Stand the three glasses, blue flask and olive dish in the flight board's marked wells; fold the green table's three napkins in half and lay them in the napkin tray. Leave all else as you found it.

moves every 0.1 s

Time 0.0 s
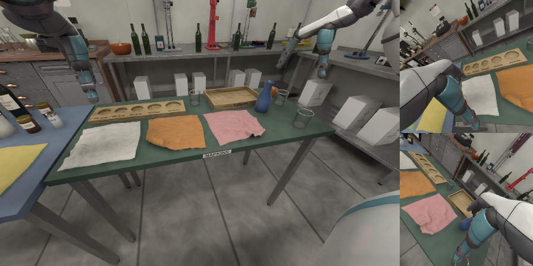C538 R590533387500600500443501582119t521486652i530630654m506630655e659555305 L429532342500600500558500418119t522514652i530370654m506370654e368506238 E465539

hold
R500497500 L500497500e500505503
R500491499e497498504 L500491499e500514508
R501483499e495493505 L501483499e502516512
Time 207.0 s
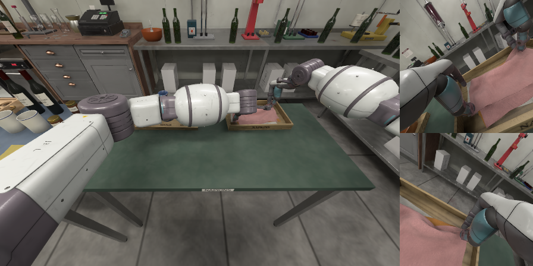C545 R600614426496600499497501600000t522535652i527554652m509556578e644558292 L545617408500596529504529404035t522480654i522403655m509445593e437564330 E500546

L502502490t500504500
L501502495
Lt500504500
Lt500504500
hold
Ri500497499m500500501 L500497500t500498500i500504500
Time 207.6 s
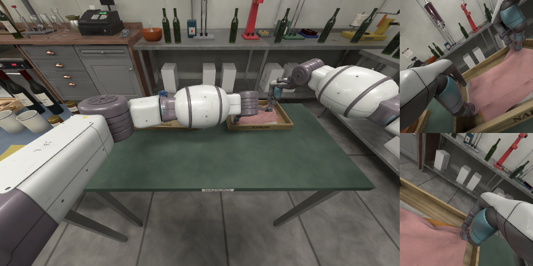C545 R600614426496600499497501600000t522535652i527554652m509556578e644558292 L546617405499596529504529404036t521481653i522403655m509445593e437564330 E500546

Rt500506500i499508502m500499506 L500488500t500493500i501507500
Rt500502501i497520503m500501509 L500481500500499500500t500489500i501510500e501488503
Rt500499501i496525503m500499512 L500479498499496500500t500489500i501511500
R500498501i498519501m500499509 L502484495497492499500t500490500i500505500
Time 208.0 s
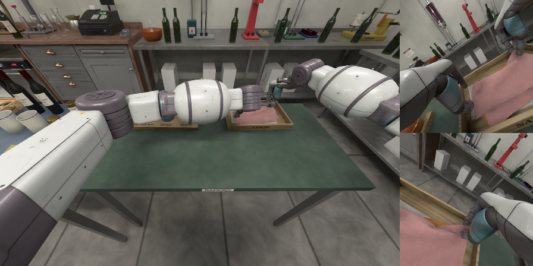C545 R601614426496600499497501600005t522538653i524572655m509556588e644558292 L546611405499596529506529404022t522472653i523413655m509445593e437561330 E500546

R500496503i499508500m500500503 L503492494496488498500t500497500i501505500
R500492504m500500502 L504498493495486498500t500497500i501504500
R500487504 L503501493495485499500t500497499i501505499
R500478501 L504500492495485499500t501486496i502514496m500500497e522501500
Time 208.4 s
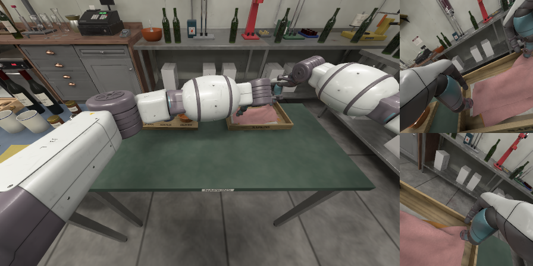C545 R600611427496600499497501600011t522536653i523580655m509555593e643557293 L547609401497597522524522406014t522466653i524419655m509445593e444562330 E500546

R500468498 L503500492495485498500t500498500i499500500m499500500e522500500
R504462491 L503499492495485498500t500495499i500505499m500500499
R509460484 L503500492495485498500t499506502i499493502m500500502
R516466475 L504500492495485499500
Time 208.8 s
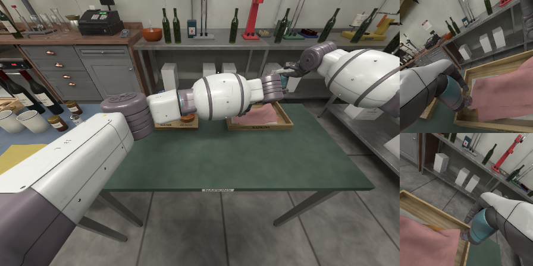C545 R602597424496600500497500600011t522536653i523580655m509555593e646552291 L548609398497599514545514412005t522461652i524424654m509445592e453563330 E500546

R523474466e526487468 L503500493494485499500
R527481460e528488462 L503500493494485499500e520498499
R530483458e528489459 L503500492495485498500e518491501
R529484458 L503499492496485498500e517485502
